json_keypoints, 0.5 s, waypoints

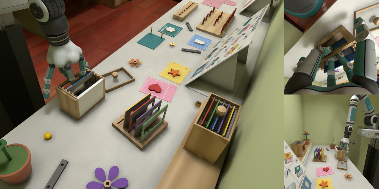R 367 139 85, 19 8 -98, 96 21 20, 0, tips 0 -7 146, 88 -29 146, 7 5 147, -6 4 150, -92 -30 144. Camera 879 -114 593, -46 54 -70, 69 71 10
{"arm": {"points": [345.0, 129.5, 202.4, 357.8, 136.6, 82.9, 376.9, 140.8, 86.9], "thumb": [0.0, -7.1, 145.8], "index": [88.2, -28.9, 145.7], "middle": [6.7, 4.7, 146.8], "ring": [-5.6, 4.2, 149.9], "little": [-92.3, -30.1, 143.7]}}

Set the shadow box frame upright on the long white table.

{"arm": {"points": [341.6, 128.7, 199.7, 354.7, 136.6, 80.2, 373.8, 140.8, 84.3], "thumb": [0.0, -4.2, 144.0], "index": [100.6, -32.7, 138.5], "middle": [2.4, 3.2, 144.8], "ring": [-0.5, 2.1, 147.1], "little": [-100.8, -32.5, 138.8]}}
